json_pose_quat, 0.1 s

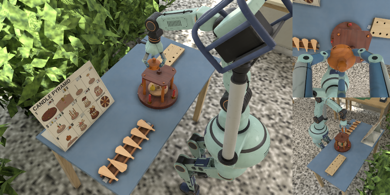R 424 -6 295, 0 -1 -100, -40 -92 1, 59, tips 0 -35 145, 34 19 147, -33 20 146. Base. Camera -83 868 1186, 35 -55 -76, -84 -54 1
{"arm": {"position": [0.424, -0.006, 0.295], "rotation": [0.007, 0.979, -0.202, 0.002], "gripper": 0.059, "thumb": [0.000, -0.035, 0.145], "index": [0.034, 0.019, 0.147], "middle": [-0.033, 0.020, 0.146]}, "base": [0.000, 0.000, 0.000]}

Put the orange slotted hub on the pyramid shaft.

{"arm": {"position": [0.415, -0.048, 0.295], "rotation": [0.016, 0.976, -0.215, -0.002], "gripper": 0.045, "thumb": [0.000, -0.017, 0.139], "index": [0.005, 0.003, 0.134], "middle": [-0.006, 0.003, 0.134]}}
